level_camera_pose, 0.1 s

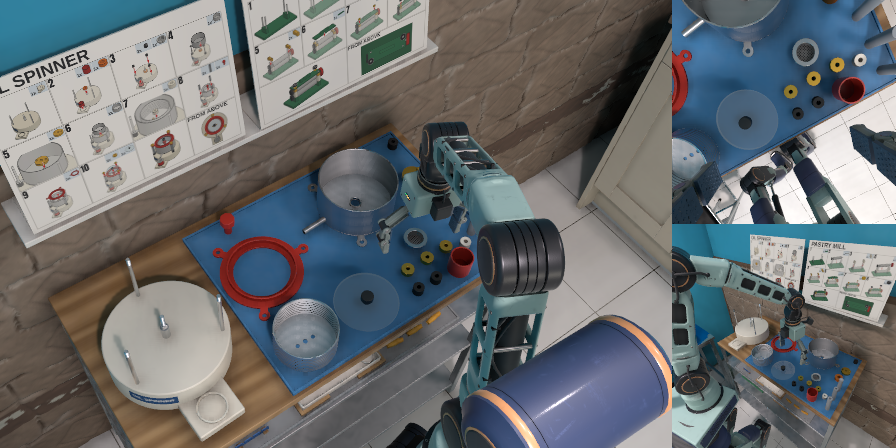R 238 1226 833, 0 100 -1, 93 1 36, 138. Base. Camera 1445, 5 82 57, 100 -6 0
R560806458500600499593501536138 B500500500

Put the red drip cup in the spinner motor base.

R568814463500600499597500522098
